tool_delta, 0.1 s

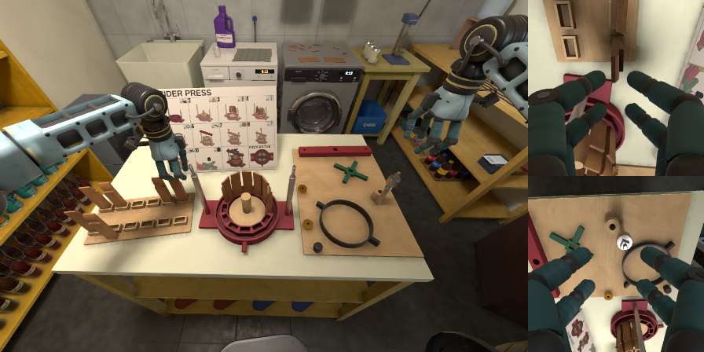R 397 323 412, -1 100 -1, -5 -1 -100, 45, tips 19 -30 131, 19 30 131, -19 30 131, -19 -30 131. L -253 435 409, 0 100 1, -12 -1 99, 19, tips 19 18 131, 19 -17 131, -19 -17 131, -19 17 131. Base. Head -6 48. Camera 1426, 0 74 67, 100 0 0

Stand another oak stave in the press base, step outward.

R500500500500500500499t500499500i500500500m500500500r500500500 L500500511500500497498t500498500i500502500m500502500r500498500 B500500500
